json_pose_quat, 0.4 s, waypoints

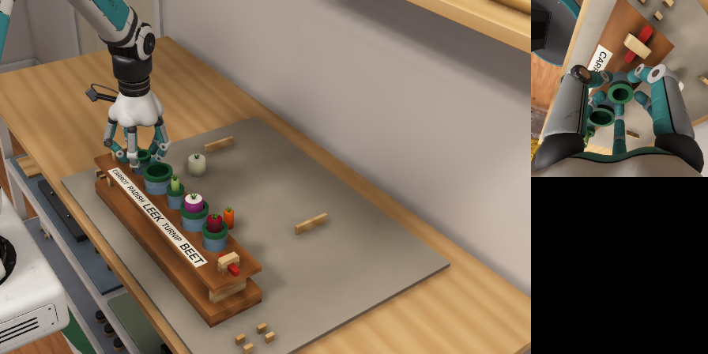R 461 297 990, 0 1 -100, 94 -33 0, 47, tips 0 -29 147, 31 -9 146, 20 27 147, -19 26 147, -29 -10 146. Base. Camera 9 -740 1729, 49 65 -58, 82 -58 4
{"arm": {"position": [0.461, 0.297, 0.990], "rotation": [0.004, -0.817, -0.577, -0.002], "gripper": 0.047, "thumb": [0.000, -0.029, 0.147], "index": [0.031, -0.009, 0.146], "middle": [0.020, 0.027, 0.147], "ring": [-0.019, 0.026, 0.147], "little": [-0.029, -0.010, 0.146]}, "base": [0.000, 0.000, 0.000]}

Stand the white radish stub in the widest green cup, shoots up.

{"arm": {"position": [0.462, 0.298, 1.000], "gripper": 0.051, "thumb": [0.000, -0.033, 0.146], "index": [0.032, -0.010, 0.147], "middle": [0.021, 0.028, 0.147], "ring": [-0.020, 0.027, 0.147], "little": [-0.032, -0.010, 0.147]}}
